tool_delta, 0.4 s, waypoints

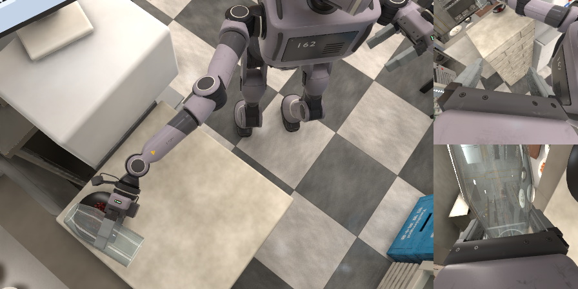R -286 974 23, -36 14 -92, -4 98 17, 86. L 432 848 492, -76 51 -39, -17 42 89, 94. Camera 1128, 0 96 28, 100 0 0

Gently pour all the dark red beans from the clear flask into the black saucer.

R478493506500500432490 L500500500
